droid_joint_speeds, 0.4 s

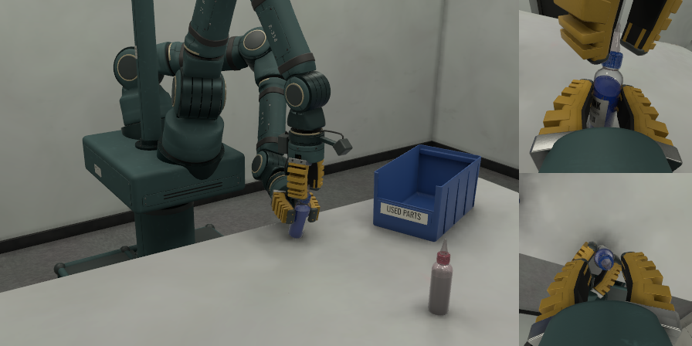R joints 112 -2 31 131 -5 30 166, 115 -529 120, 0 -1 -100, -89 -46 0, 40. L joints -50 90 31 92 144 39 -21, 115 -512 58, -24 -95 -18, -97 23 7, 29. Torso joints 7. Camera -582 -1469 584, 50 80 -35, 85 -53 -1

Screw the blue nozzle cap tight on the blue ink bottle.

[-0.14, -0.27, -0.19, -0.09, 0.23, 0.35, -0.88, 0.56, 0.00, -0.07, 0.03, 0.03, 0.00, 0.03, 0.00, 0.94, 0.000]
